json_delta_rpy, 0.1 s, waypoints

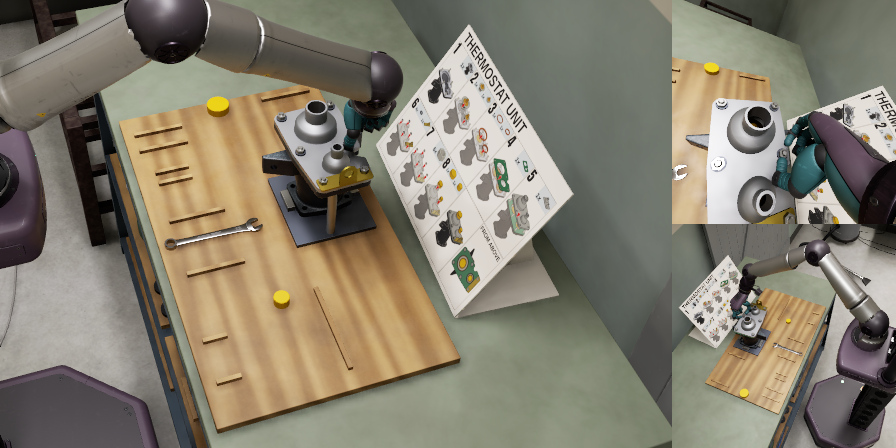R 656 32 981, -17 -2 -99, 52 85 -11, 9, tips 17 30 107, 18 64 108, 6 44 74, -10 40 66, -21 39 60. Base. Camera 175 -1045 2104, 26 61 -75, 94 -35 5

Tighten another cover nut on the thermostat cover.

{"arm": {"position": {"x": 0.0, "y": -0.2, "z": -0.1}, "rotation": {"roll": 0.4, "pitch": 0.3, "yaw": -2.5}, "thumb": {"thumb_x": -0.5, "thumb_y": 0.3, "thumb_z": 0.7}, "index": {"index_x": -0.5, "index_y": 0.4, "index_z": 0.8}, "middle": {"middle_x": 0.0, "middle_y": 0.1, "middle_z": 0.2}, "ring": {"ring_x": -0.1, "ring_y": 0.1, "ring_z": -0.3}, "little": {"little_x": 0.3, "little_y": -0.1, "little_z": 0.0}}, "base": {"forward": 0.0, "left": 0.1, "turn_left": 0.0}}
